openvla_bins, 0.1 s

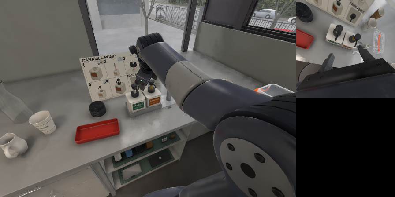R -5 -83 579, -5 28 96, 48 -83 27, 79. Base. Head -10 40. Camera 590, 0 -77 -64

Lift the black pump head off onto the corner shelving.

132 126 134 128 128 142 183 128 128 128 128 128
